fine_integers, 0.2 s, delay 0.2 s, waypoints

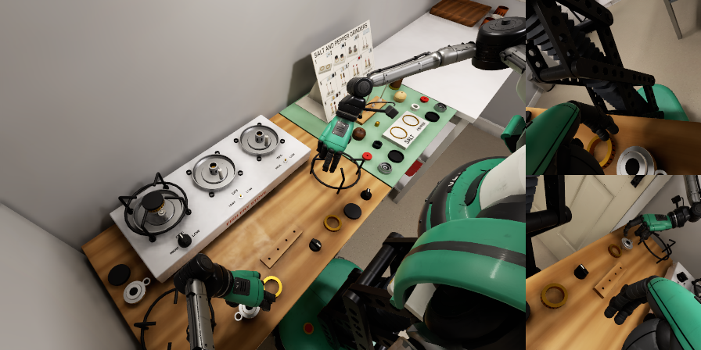R 347 -115 184, -1 -1 -100, -26 97 0, 40, tips 15 19 125, 24 74 126, 7 75 126, -10 41 66, -21 39 59. L 257 320 67, 0 0 -100, 74 67 0, 67, tips 15 -6 124, 23 -88 125, 6 -88 126, -10 -40 66, -22 -39 59. Base. Camera 157 390 790, 41 -43 -81, -70 -71 2
34700,-11484,18413,4045,-31095,85,3986,1497,1937,12456,2389,7395,12557,663,7450,12577,-960,4050,6586,-2143,3856,5921,25713,31993,6661,-12711,-28723,38,6696,1506,-599,12434,2341,-8787,12538,639,-8802,12557,-973,-4014,6612,-2153,-3940,5949,0,0,0

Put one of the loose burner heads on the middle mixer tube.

34765,-11519,18443,3933,-31172,69,4003,1492,1897,12449,2393,7409,12560,664,7464,12581,-964,4058,6508,-2111,3858,5851,25754,32005,6193,-12669,-28707,32,6760,1519,-536,12427,2340,-8805,12537,638,-8820,12559,-972,-4010,6535,-2137,-3950,5949,14,19,-1
